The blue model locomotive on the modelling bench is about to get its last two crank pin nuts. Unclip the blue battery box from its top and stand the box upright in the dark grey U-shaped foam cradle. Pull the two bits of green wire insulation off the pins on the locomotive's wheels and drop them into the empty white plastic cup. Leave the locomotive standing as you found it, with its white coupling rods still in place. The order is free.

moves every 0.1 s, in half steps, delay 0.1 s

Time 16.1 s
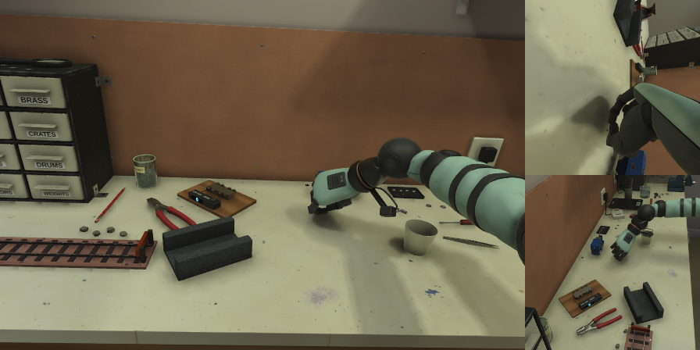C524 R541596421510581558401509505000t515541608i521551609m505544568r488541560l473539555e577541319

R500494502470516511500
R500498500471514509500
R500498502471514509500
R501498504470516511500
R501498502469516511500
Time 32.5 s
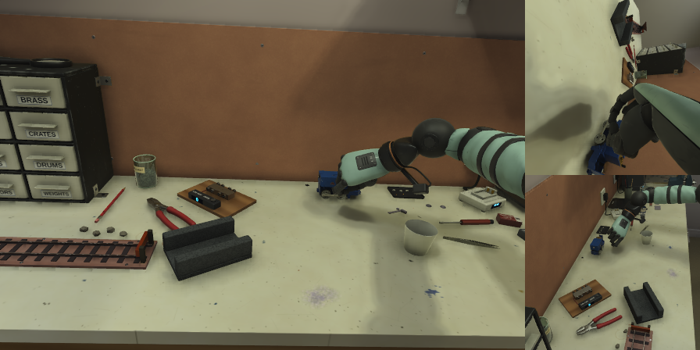C524 R557587426499576565400504494000t515541608i521552609m505545563r488542556l472539551e587537325

R549482434500530518500
R551486434500530516500
R549492434500530516500
R549496436500530518500
R549502434498530516500
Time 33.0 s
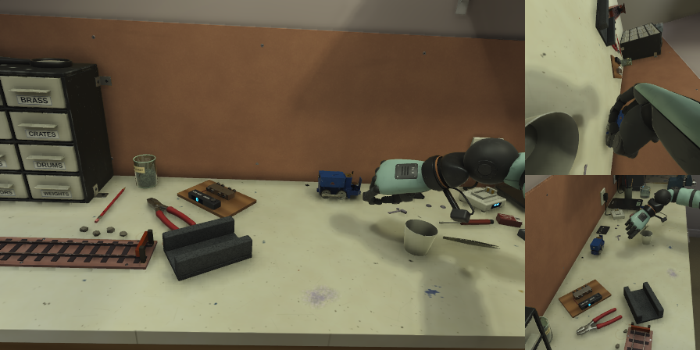C524 R569584410504577564402489519000t515541608i521552609m505545563r488542556l472539551e587545305

R547504435498530516500
R544506439498528516500
R539506450499524512500
R530504462500518508500t503509495r500501500l500501500
R515502479501510506500
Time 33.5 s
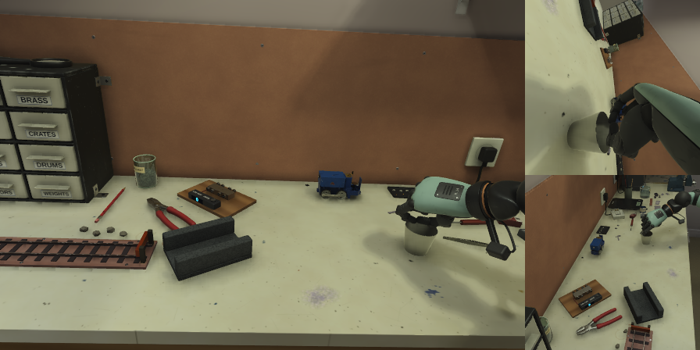C524 R582585393509579561414476544000t515541608i521552609m505545563r488543556l472540551e579549284

R506500493500504502500
hold
hold
R500498500t502507497i499493496
R500496500t501502499i500497499
R500494500t500499500i500501500
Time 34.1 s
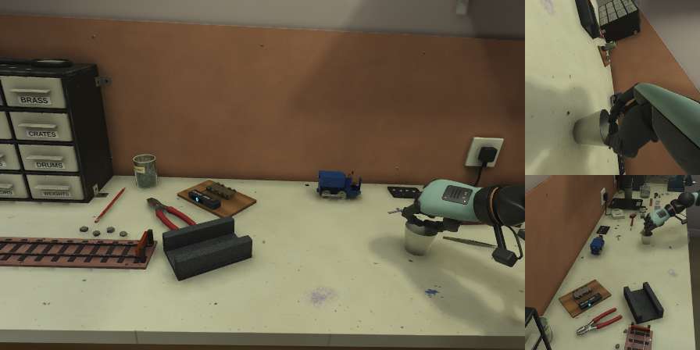C524 R582585392509579561415475545000t515541608i521552609m505545563r488543556l472540551e579549283

R500494500
R500496500t500498500i500503500m500499502r500499502l500499502
R500496500t500494500i501506500m500499506r500498505l500499504
R500496500t500491500i501509500m500498507r500497507l500499504
R500496502t500488500i501511500m500499507r500498507l500499505
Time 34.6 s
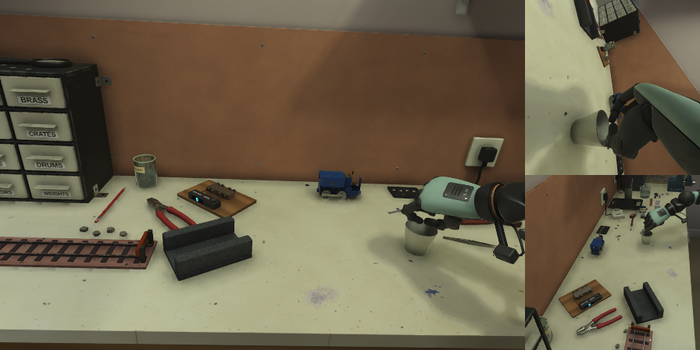C524 R582583392509579561415475545000t515537608i522556609m505543567r488542559l472539554e579549283

R500494500t500488501i501512501m500500505r500499505l500499504
R500494500t500488500i501512500m500501504l500499504
R500496500t500489501i501511500l500499502
R500496500t500492501i501508500r500500501
R500494500t500496500
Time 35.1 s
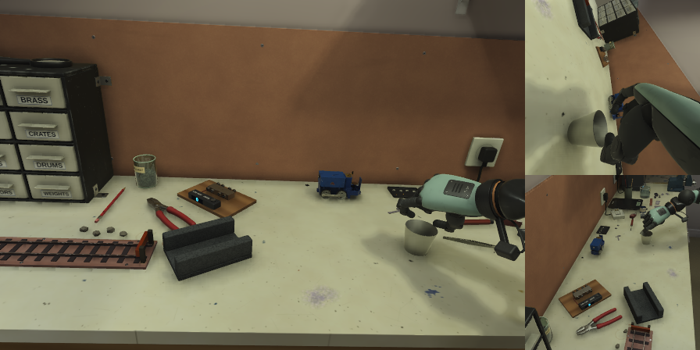C524 R582582392509579561415475546024t515519609i523574609m505543574r489540565l473538559e579549283

R500494500
R500496500
R500496500
hold
hold
